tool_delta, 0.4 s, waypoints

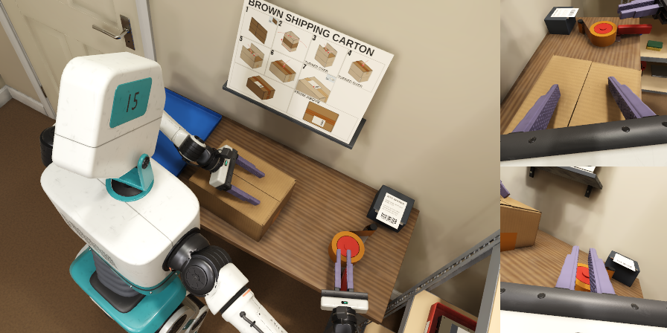R 392 1172 440, 11 -1 99, 97 -21 -11, 18. L 128 1142 640, 79 60 -13, -16 0 -99, 90. Base. Camera 1293, 8 84 53, 100 -9 0

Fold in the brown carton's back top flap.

R455527471467489524500 L491500503500497500500 B500500500
